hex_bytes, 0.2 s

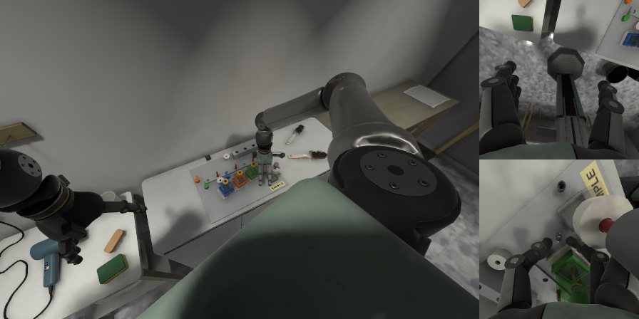R 135 754 499, 12 99 -7, -9 -6 -99, 22, tips 0 -20 145, 23 100 131, 0 19 147, -23 101 131. L -309 419 109, 0 100 0, 78 0 63, 126, tips 0 76 145, 23 -74 147, 0 -74 147, -23 -74 147. Base. Head -39 53. Camera 800, 0 80 60, 100 0 0

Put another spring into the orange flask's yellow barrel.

7F27FA867800800800DED80082B8018007F180E8007C58018008008008047FE802800800800000800800800800800800800800800800800800800800800800800
